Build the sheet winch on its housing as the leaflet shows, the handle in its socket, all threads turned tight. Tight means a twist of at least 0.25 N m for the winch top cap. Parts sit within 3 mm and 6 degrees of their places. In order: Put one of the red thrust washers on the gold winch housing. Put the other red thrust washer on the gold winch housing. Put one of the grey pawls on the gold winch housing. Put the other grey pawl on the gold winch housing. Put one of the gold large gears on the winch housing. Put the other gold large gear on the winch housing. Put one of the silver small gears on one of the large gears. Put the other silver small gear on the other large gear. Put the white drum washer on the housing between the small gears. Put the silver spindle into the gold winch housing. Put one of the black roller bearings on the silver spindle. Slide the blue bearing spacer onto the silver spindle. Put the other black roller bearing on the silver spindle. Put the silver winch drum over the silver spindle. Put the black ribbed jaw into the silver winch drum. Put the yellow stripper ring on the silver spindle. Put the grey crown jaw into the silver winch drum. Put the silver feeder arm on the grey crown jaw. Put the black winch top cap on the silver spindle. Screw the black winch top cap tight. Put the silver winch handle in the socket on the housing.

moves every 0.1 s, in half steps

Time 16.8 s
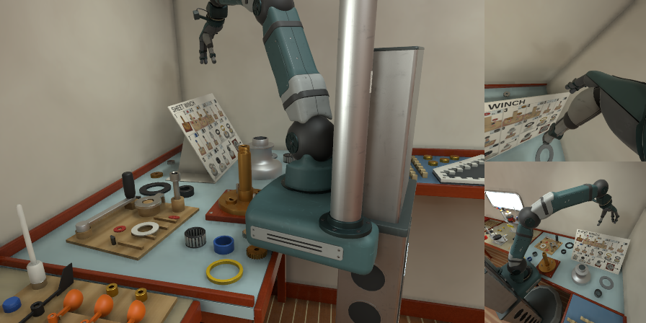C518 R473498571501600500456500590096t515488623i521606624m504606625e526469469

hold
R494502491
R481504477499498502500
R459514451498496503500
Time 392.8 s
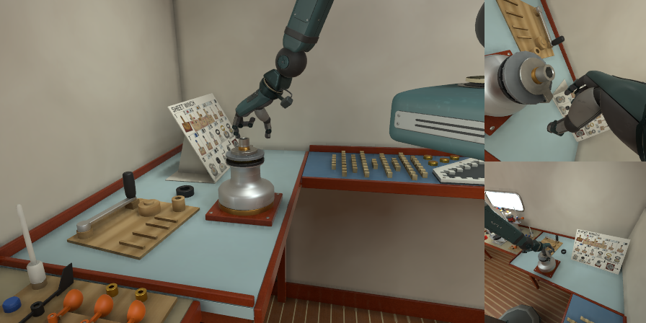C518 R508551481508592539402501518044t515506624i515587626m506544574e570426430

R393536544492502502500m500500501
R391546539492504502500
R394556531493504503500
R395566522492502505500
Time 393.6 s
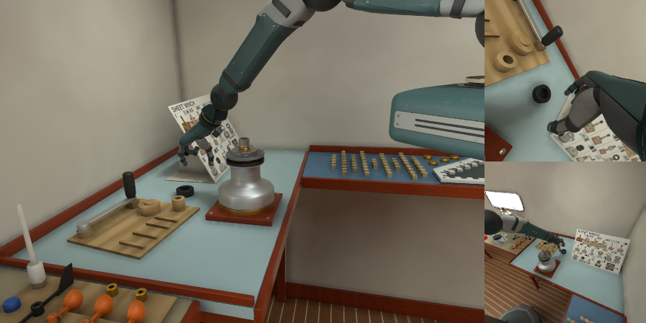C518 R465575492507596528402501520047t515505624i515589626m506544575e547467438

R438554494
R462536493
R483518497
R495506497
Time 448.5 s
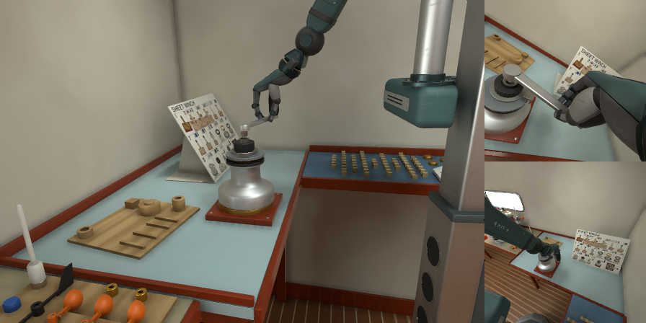C518 R520539487493599493415498552015t515530624i520559626m504559625e598416458

R503502499
R500504500
R498506499
R498506499t501520493
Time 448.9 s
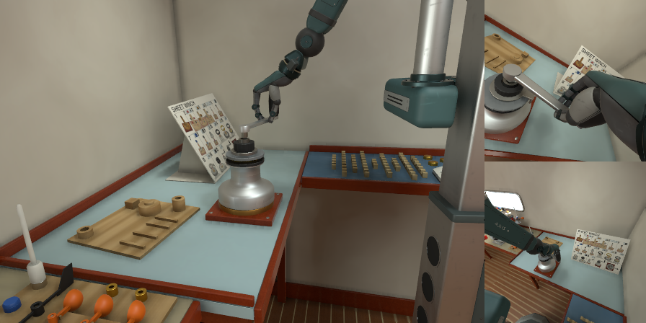C518 R520540487493599492415498552015t515530624i520559626m504559625e597417458

R500506500
R502506501
R502506501
R502506501
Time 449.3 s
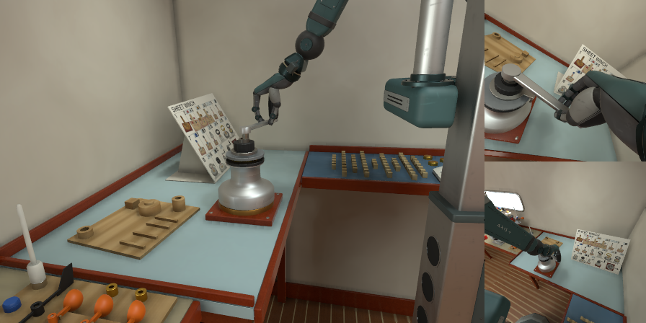C518 R520542487493599492415498552015t514530624i520559626m504560626e596418459

R500506500
hold
hold
hold
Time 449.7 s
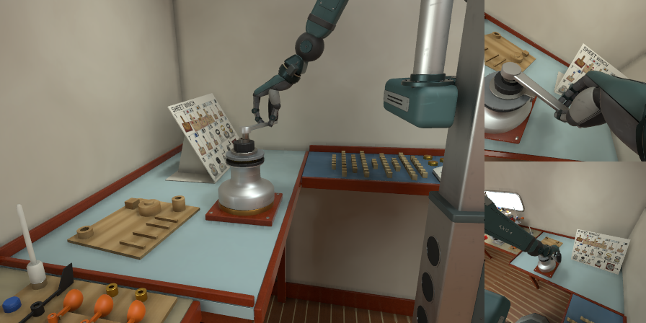C518 R520543487493599492415498552015t514530624i520559626m504560626e596418459

R503492499
R502484501
R502482501
R500482500
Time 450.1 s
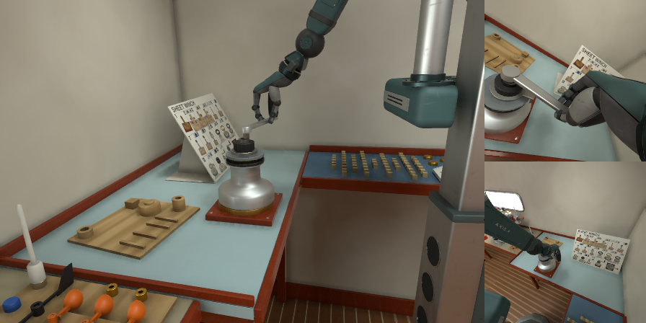C518 R520540487493599493415498552015t514530624i520559626m504560626e597417458

hold
hold
hold
R502500501
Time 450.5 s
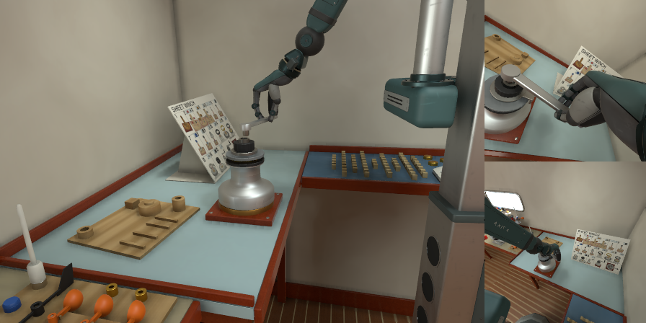C518 R520539487493599492415498552015t514530624i520559626m504560626e598417458

R502504504501502503500
R501506503
R497506501t503520494m500492497
R497504501
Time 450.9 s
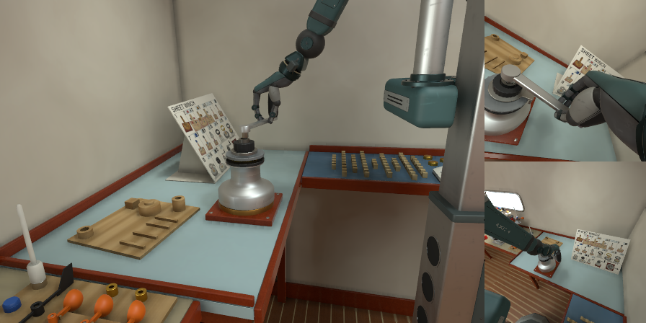C518 R520540487491599493415497553015t514530624i520559626m504559626e597417459

R500504500
R502506501
R503508499
R501508498
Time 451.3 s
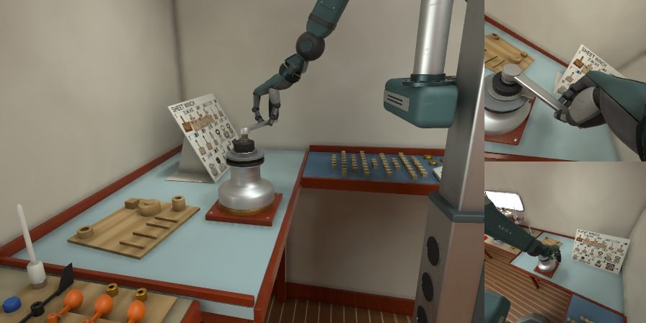C518 R520542488491599493415496553015t514529624i520558626m503559626e596418459

R501506498
hold
hold
hold
R500492500
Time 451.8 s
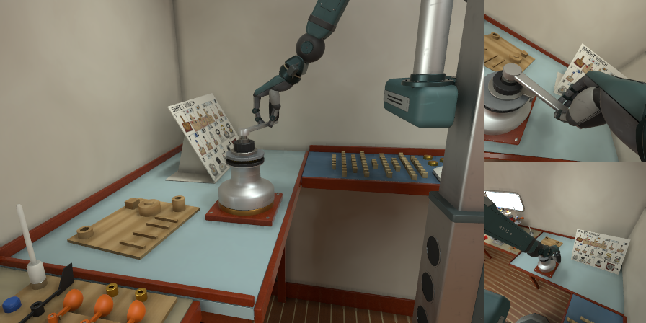C518 R520543487491599493415497553015t514529624i520558626m503559626e595418459

R500486500
R502482501
R502482501
R500488500
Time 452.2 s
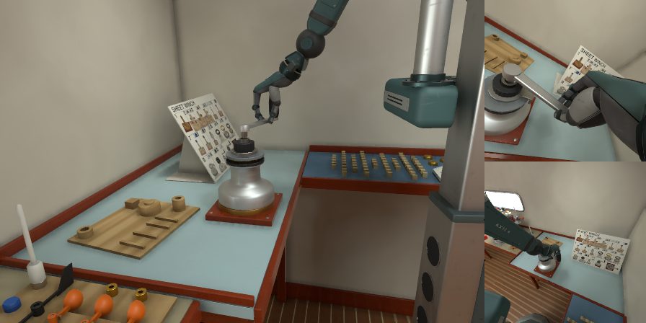C518 R520540488491599493415497553015t514529624i520558626m503559626e597417458

hold
hold
hold
R500502500502498501500
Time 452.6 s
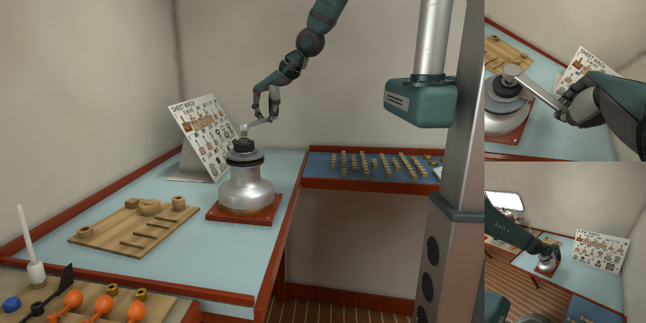C518 R520539488491599493415497553015t514529624i520558626m503559626e598417458

R498506499
R497508501503498499500
R497506501503496499500
R498504499
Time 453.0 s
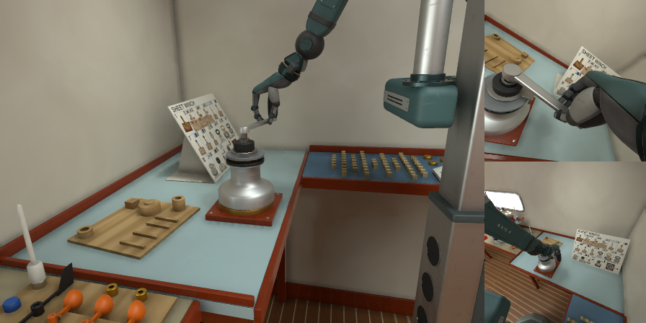C518 R519541488491599494414496551015t514529624i520558626m503559626e596418459

R498502499
R497500501
R497500501
R501500503
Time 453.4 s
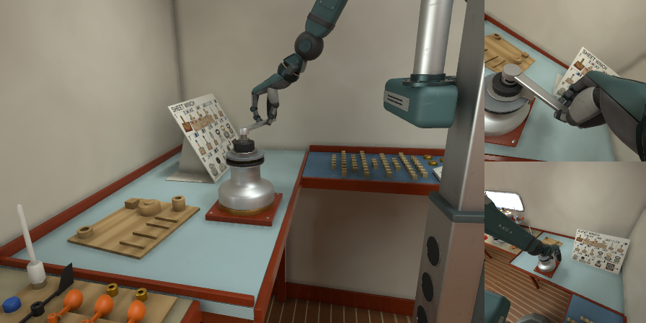C518 R519541488491599494414495551015t514529624i520558626m503559626e596418459

R503500502
R504500500
R506500499
R504500498
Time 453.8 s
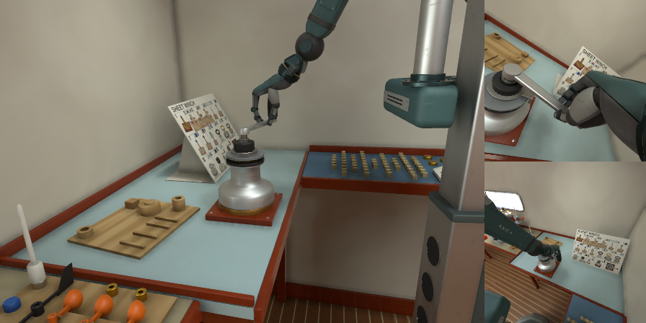C518 R519542488491599495414495551015t514529624i520558626m503559626e596418459

R502502497
R499502497
R497502498
R496500500
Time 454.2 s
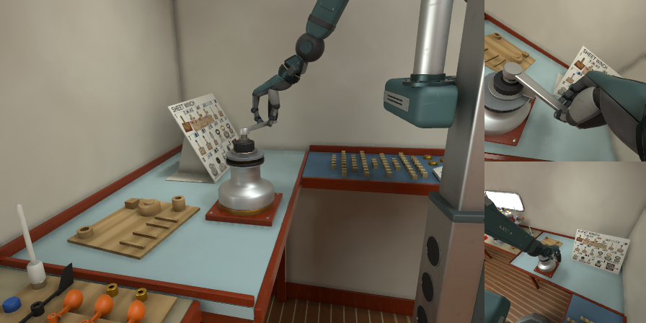C518 R519542487491599494414495551015t514529624i520558626m503559626e595418459

R496500502
hold
R501500503
R505500503
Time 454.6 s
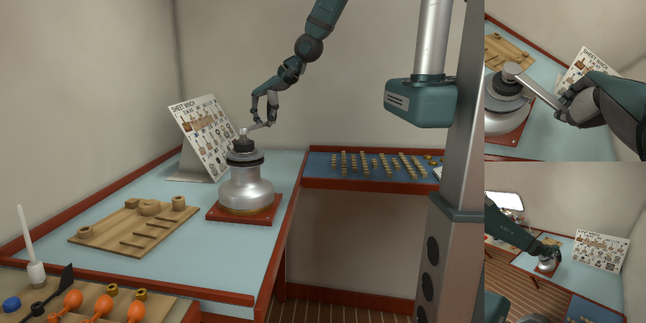C518 R519543488491599494414495551015t514529624i520558626m503559626e595419459

hold
R504500500
R504500498
R502502497
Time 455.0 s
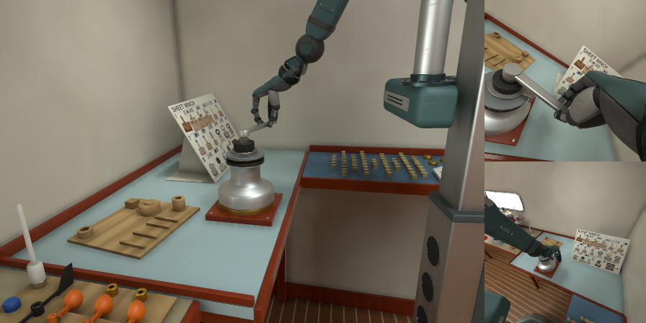C518 R519543488491599495414495551015t514529624i520558626m503559626e595419459

hold
R498500499
R497500501
hold
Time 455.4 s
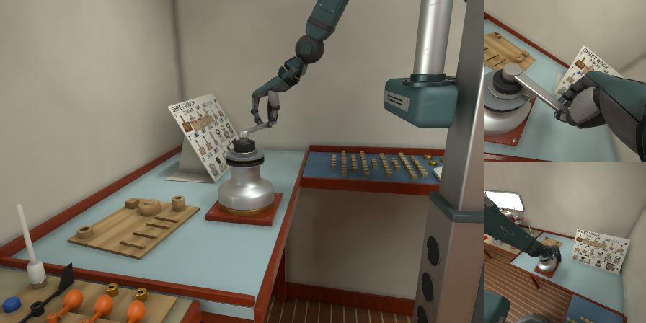C518 R519543488491599494414495551015t514529624i520558626m503559626e595419459

R500500500
R502500501
hold
hold
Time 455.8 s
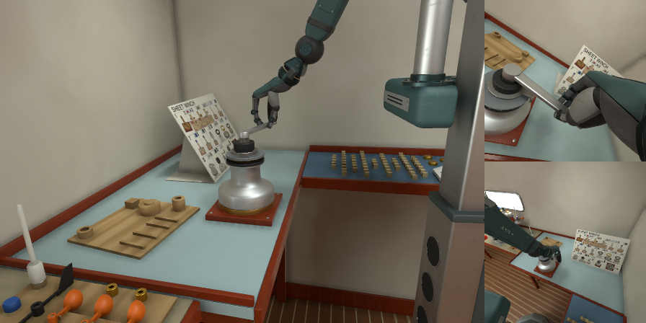C518 R519544488491599494414495551015t514529624i520558626m503559626e594419460

hold
R501502498
R501508498t502516495i500489496m501495497
R500506500502500501500t501505499i500496499m500498499
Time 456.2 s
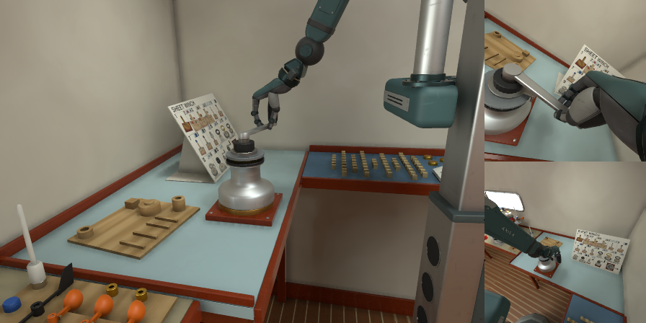C518 R519545487491599494414495551015t514529624i520559626m504559626e594420460

Rt500499500i500501500m500501500
Rt500497500i500503500m500503500
R503498499500500500500t500496500i499505500m500505500
Rt501487500i500518499m500516500
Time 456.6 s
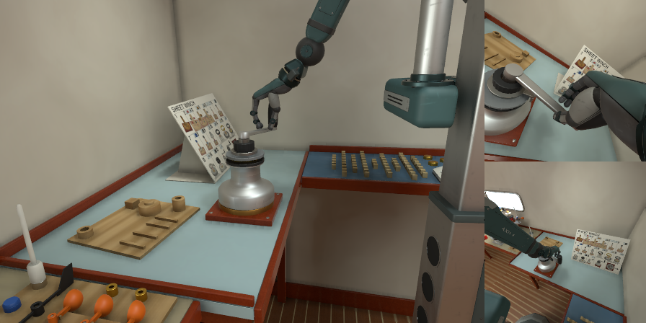C518 R519545488491599495414495550024t514525624i520563626m504563626e594420460

Rt501492500i500515499m500514500
Ri501509500
R500500500i501502500
hold
hold
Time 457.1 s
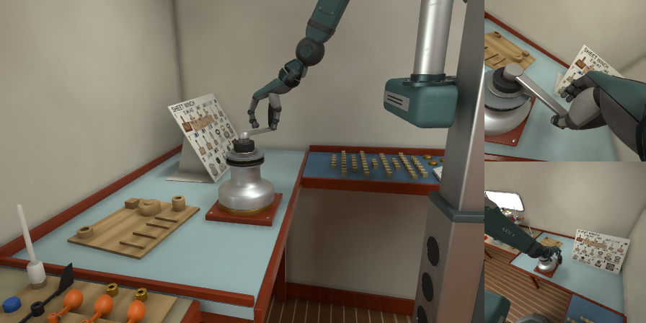C518 R519545488491599495414495550043t515518624i521576626m504576626e594420460

R499504502
R496506502
R493510503t500501500
R490512505498502499500
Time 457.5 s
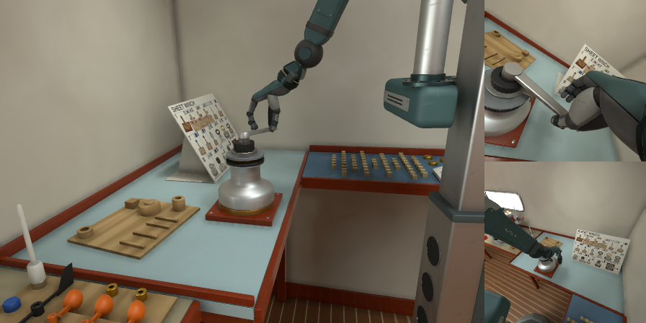C518 R518546488491599495414495551043t515518624i521576626m504576626e593421460

R486510508
R480506509
R475500510
R473500509
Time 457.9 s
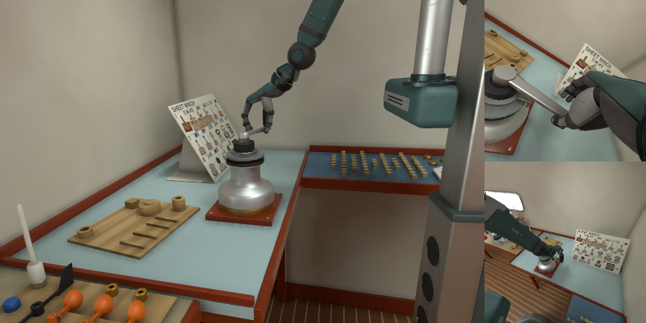C518 R514547490491599494414496551043t515518624i521576626m504576626e590423462

R476500509
R478498505502498501500
R485498502
R490500501
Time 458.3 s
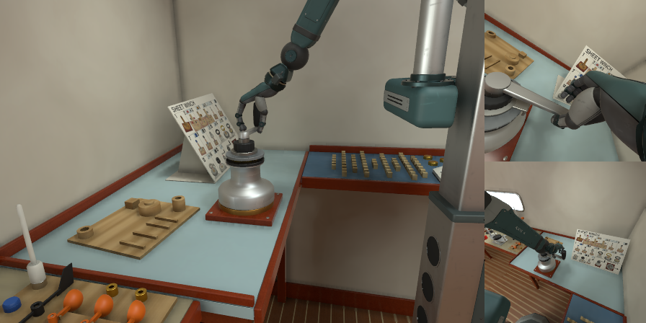C518 R510547491491599494414495550043t515518624i521576626m504576626e588425462

hold
hold
R506498499
R510498499
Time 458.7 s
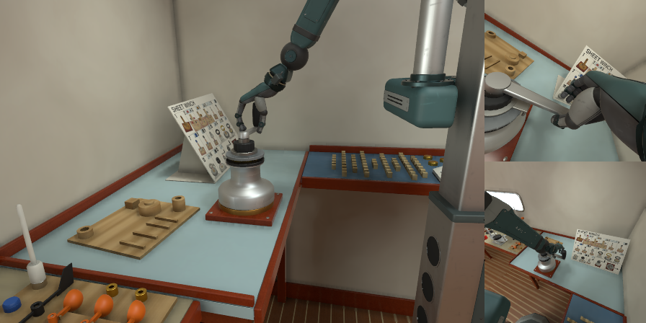C518 R510547491491599495414495550043t515518624i521576626m504576626e588425462

R510500499
hold
hold
hold
R500482500
